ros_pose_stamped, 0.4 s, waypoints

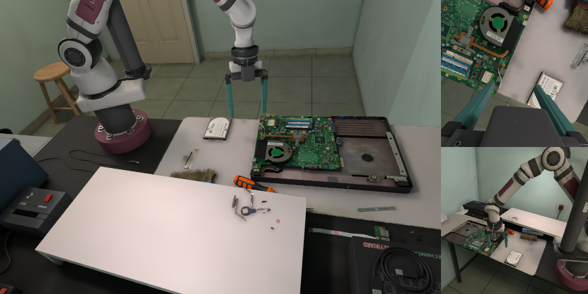R 103 389 71, 19 -7 -98, -5 -100 6, 80. Camera 688 275 513, -72 2 -69, 17 98 -14
pose: {position: {x: 0.1033, y: 0.3889, z: 0.0706}, orientation: {x: 0.995, y: -0.024, z: 0.095, w: 0.033}}
gripper: {position: 0.0800}

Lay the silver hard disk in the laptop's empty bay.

pose: {position: {x: 0.0984, y: 0.3697, z: 0.0707}, orientation: {x: 0.971, y: 0.239, z: 0.023, w: 0.016}}
